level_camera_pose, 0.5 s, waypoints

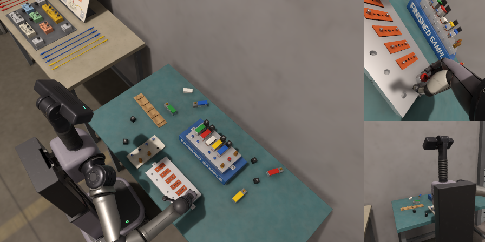R 80 1429 395, -2 100 -2, 60 3 80, 18, tips 13 18 104, 12 61 105, 5 36 62, -9 34 56. Base. Camera 2323, 3 86 51, 100 -4 0
R520857349498600498560503580018t500500500i500500500m500500500r500500500 B500500500

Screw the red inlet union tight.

R520857349499600499442501582019 B500499500
